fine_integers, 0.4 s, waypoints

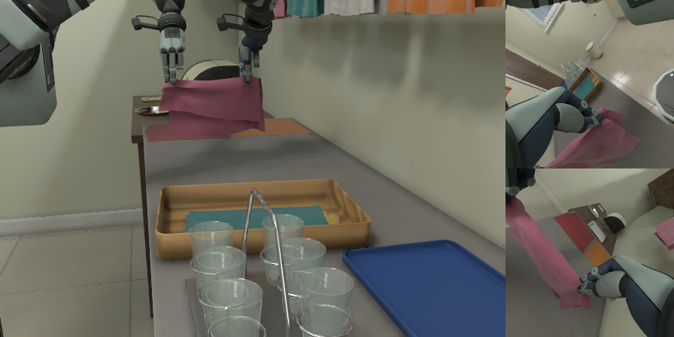R 560 27 215, 1 -1 -100, 10 100 0, 0, tips 14 35 106, 21 42 105, 6 41 107, -8 36 47. L 381 50 215, 0 -1 -100, 10 99 -1, 0, tips 11 -34 105, 18 -35 103, 5 -41 107, -9 -37 47. Base. Camera 246 -1067 342, 27 92 -29, 96 -29 0
55959,2677,21461,1546,31311,-74,0,1379,3469,10576,2127,4172,10547,550,4105,10700,-842,3590,4716,38088,4979,21531,1647,31330,-134,0,1132,-3425,10487,1826,-3480,10283,529,-4137,10676,-876,-3651,4651,0,0,0

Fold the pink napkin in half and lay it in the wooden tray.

55914,2343,21515,1543,31309,-4,0,1699,7036,8709,1446,2564,9741,270,2357,9524,-841,3577,4753,38074,4649,21591,1663,31320,-66,0,1708,-6664,8688,1432,-2495,9750,291,-2320,9500,-900,-3572,4720,-12,-162,-4
